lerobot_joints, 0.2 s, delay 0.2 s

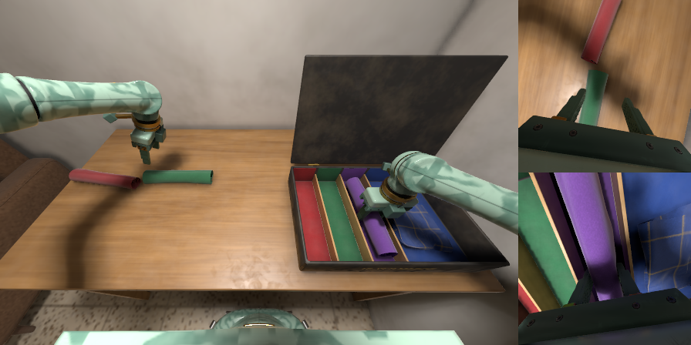R joints 49 68 -55 119 101 -105 -101, 403 -336 44, 0 -1 -100, -1 -100 1, 41. L joints 112 35 -125 71 119 -94 -28, 599 368 120, 1 35 -94, 100 -1 0, 66. Torso joints 279. Base. Head 0 50. Camera 167 0 530, 64 0 -77, 0 -100 0
{"right_j1.pos": 49.3, "right_j2.pos": 67.7, "right_j3.pos": -55.4, "right_j4.pos": 118.6, "right_j5.pos": 101.5, "right_j6.pos": -105.2, "right_j7.pos": -100.6, "right_grip.pos": 38, "left_j1.pos": 111.6, "left_j2.pos": 35.2, "left_j3.pos": -124.5, "left_j4.pos": 71.2, "left_j5.pos": 118.7, "left_j6.pos": -93.7, "left_j7.pos": -27.8, "left_grip.pos": 60, "t1.pos": 279.3, "forward.pos": 0.0, "left.pos": 0.0, "turn_left.pos": 0.0, "pan.pos": -0.1, "tilt.pos": 50.0}

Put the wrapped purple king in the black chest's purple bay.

{"right_j1.pos": 47.9, "right_j2.pos": 67.0, "right_j3.pos": -55.6, "right_j4.pos": 117.6, "right_j5.pos": 99.2, "right_j6.pos": -103.6, "right_j7.pos": -101.7, "right_grip.pos": 35, "left_j1.pos": 111.6, "left_j2.pos": 35.2, "left_j3.pos": -124.5, "left_j4.pos": 71.2, "left_j5.pos": 118.7, "left_j6.pos": -93.6, "left_j7.pos": -27.8, "left_grip.pos": 60, "t1.pos": 279.4, "forward.pos": 0.0, "left.pos": -0.1, "turn_left.pos": 0.0, "pan.pos": -0.2, "tilt.pos": 50.0}
